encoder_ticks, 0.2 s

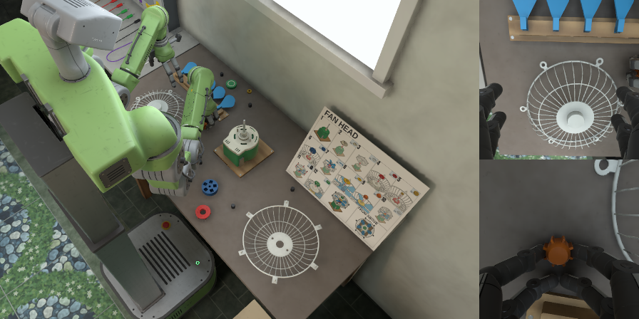R joints -42 14 30 58 135 126 73, 449 126 14, 1 -1 -100, -24 97 -1, 23, tips 19 -20 146, 18 19 146, -18 8 142, -18 -9 142. L joints 20 -33 93 57 73 -162 143, 420 323 167, 0 0 -100, 0 -100 0, 126, tips 18 72 147, 18 -72 147, -18 -72 147, -18 72 147. Torso joints 736. Base. Camera -127 -734 1350, 35 40 -84, 75 -66 0
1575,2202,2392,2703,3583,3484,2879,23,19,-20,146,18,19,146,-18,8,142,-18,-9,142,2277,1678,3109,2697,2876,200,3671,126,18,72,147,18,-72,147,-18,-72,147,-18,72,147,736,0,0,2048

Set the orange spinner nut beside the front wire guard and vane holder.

1575,2202,2392,2703,3583,3483,2880,24,19,-21,146,18,20,146,-18,9,142,-18,-10,142,2277,1678,3109,2697,2877,200,3671,108,18,61,147,18,-61,147,-18,-61,147,-18,61,147,736,0,0,2048
